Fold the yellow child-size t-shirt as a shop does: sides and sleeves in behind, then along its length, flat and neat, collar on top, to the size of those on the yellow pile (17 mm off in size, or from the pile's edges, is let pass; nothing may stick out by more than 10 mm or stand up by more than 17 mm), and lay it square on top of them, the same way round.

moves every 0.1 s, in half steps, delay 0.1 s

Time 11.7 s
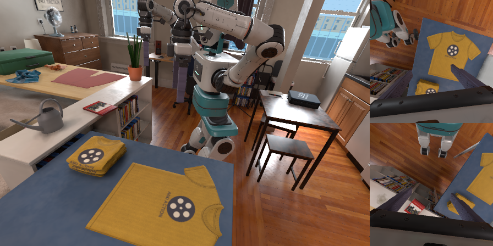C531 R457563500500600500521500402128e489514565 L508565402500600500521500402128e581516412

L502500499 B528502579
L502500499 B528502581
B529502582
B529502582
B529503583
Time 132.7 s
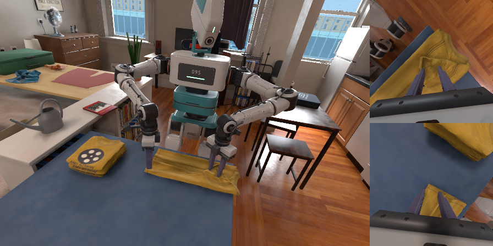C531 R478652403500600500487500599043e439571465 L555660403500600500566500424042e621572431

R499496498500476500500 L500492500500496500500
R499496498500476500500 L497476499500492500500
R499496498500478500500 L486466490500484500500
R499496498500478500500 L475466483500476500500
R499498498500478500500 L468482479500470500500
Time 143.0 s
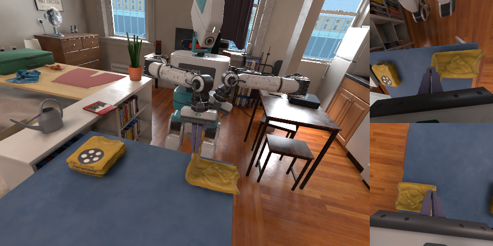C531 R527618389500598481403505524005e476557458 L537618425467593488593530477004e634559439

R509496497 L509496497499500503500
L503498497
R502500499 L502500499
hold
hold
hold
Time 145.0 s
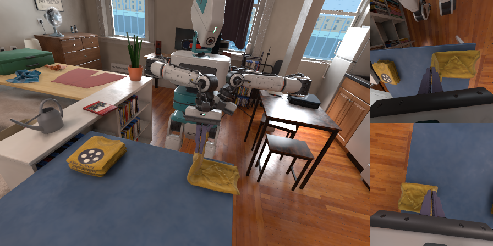C531 R530618389501598480403505523005e477556455 L539618425466593487593531478004e637559442

R483500499500504500500 L487500500500504500500 B500500512
R479500501500504500500 L484500501500504500500 B500500513
R477500501500504500500 L483500499500504500500 B500500513
R475500500500504500500 L483500499501504502500 B500500514
R473500501501504502500 L481500500501506502500 B500500515
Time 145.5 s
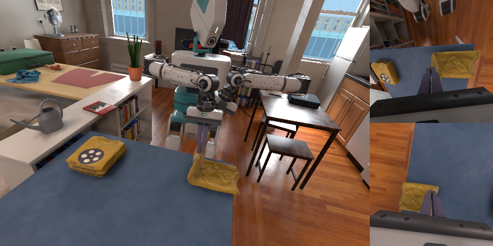C531 R531618389501598480403506522005e475555452 L540618425466593487593531479004e638559445

R473500501501506502500 L478498499500506500500 B500500516
R471500501500506500500 L477498499500506500500 B500500517
R468498500500506500500 L477500499498506501500 B500500518
R469498502500506500500 L477500499498506501500 B500500518
R467500503500508500500e470490504 L477500499500506500500e479492488 B500500519
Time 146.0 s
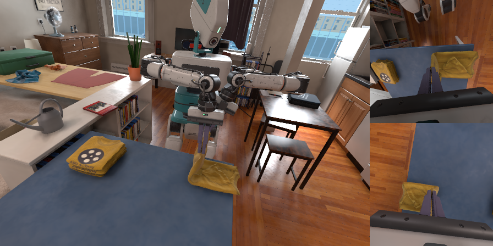C531 R533618389501598480402505521005e473555448 L541618425466593486593531480004e638558448

R463500502500508500500 L472500499500508500500 B500500520
R462500500501506502500 L472500499500508500500 B500500520
R462502500501506502500 L472500499501508502500 B500500520
R460500501500508500500 L472500499501508502500 B500500521
R458500501500510500500 L470500499500508500500 B500500522
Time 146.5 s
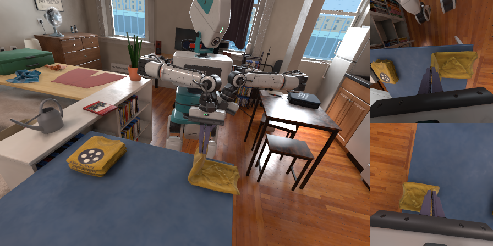C531 R533618389501598480402505521005e470554444 L542618425466593486593531480004e638558452

R458500501500508500500 L468498498500508500500 B500500523
R458500501500508500500 L468498498500508500500 B500500523
R458500501500508500500 L468500498500508500500 B500500523
R454500503501510502500e465490508 L466500499498510501500 B500500523
R454500501501510502500 L466500499499510503500 B500500524
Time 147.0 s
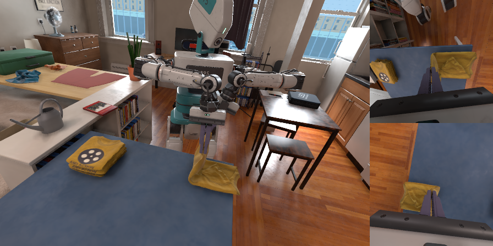C531 R534618389501598480402505521005e468553439 L542618425466593486593531480004e637558456

R454498501500508500500 L468500498501508502500 B500500524
R454500501502508499500 L468500498500508500500e472496484 B500500524
R452500501502510499500 L464500499500510500500e467490484 B500500525
R453502503501510502500 L464500499500510500500e469498483 B500500525
R454502501499510503500 L466500499500510500500e472500484 B500500525
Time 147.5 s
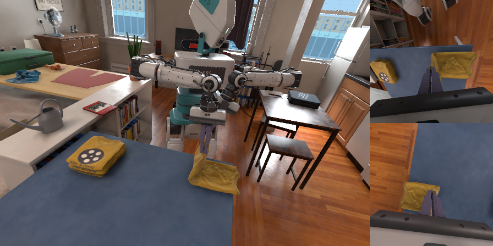C531 R534618389501598480402505520005e466552434 L543618425466593486593531481004e636557461

R452500501500510500500 L466500499500510500500 B500500525
R450498502500508500500 L463500498500510500500 B500500525
R452498501500510500500 L461500498501510502500 B500500524
R452500501501510502500 L464500499499510503500 B500500524
R451500499501510502500 L466500499498508501500 B500500524
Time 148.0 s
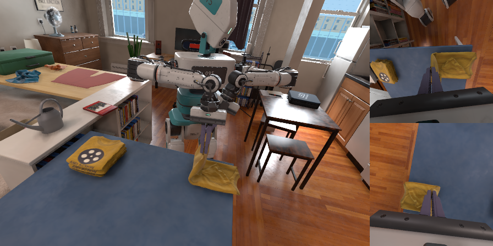C531 R534618389501598480402505520005e464553430 L543618425466593486593531481004e634558466

R452500501500510500500 L466500499500508500500 B500500524
R452500501500508500500e460496511 L463500498500510500500 B500500524
R454500501500508500500e462494513 L463498498500510500500 B500500524
R454500501501510502500 L466498499500510500500 B500500524
R454500501501510502500 L468500498500510500500 B500500523
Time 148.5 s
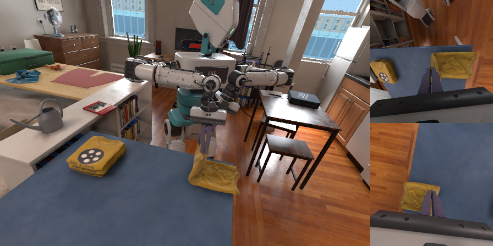C531 R535618389501598480402505520005e463553426 L543618425466593486593531481004e631558470

R454500501500510500500 L466500499500508500500 B500500522
R454502501500508500500 L466500499500508500500 B500500522
R454500501500508500500 L468500498498508501500 B500500522
R456500502501508502500 L468500498499508503500 B500500521
R458500501501508502500 L468500498501510502500 B500500521
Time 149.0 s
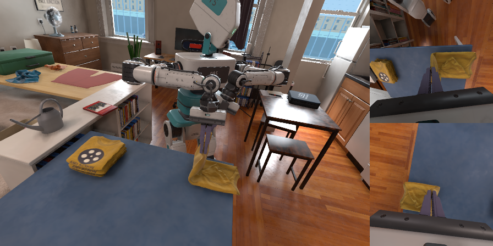C531 R534618389501598480402505520005e461554423 L542618425466593485593531481004e629559475

R458500501500508500500 L470500499500508500500e473494488 B500500520
R460500501500508500500 L470500499500508500500 B500500519
R460500501500508500500 L470500499500508500500 B500500518
R462500500500508500500 L472500499500508500500 B500500518
R465500501501508502500 L474500498500508500500 B500500518
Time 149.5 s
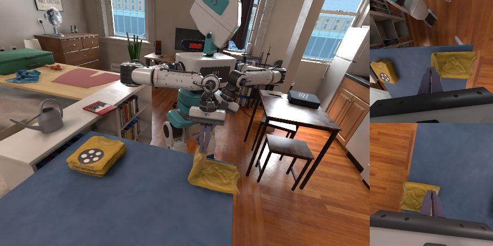C531 R533618389501598480402505521005e460556420 L542618425466593486593531480004e626559478

R466500501501508502500 L474500498500506500500 B500500517
R466500501500506500500 L474500498500506500500 B500500515
R466500501500506500500e473498513 L475498500500506500500 B500500514
R466500501500506500500 L477498499500506500500 B500500514
R471500501500506500500 L478500499498506501500 B500500513
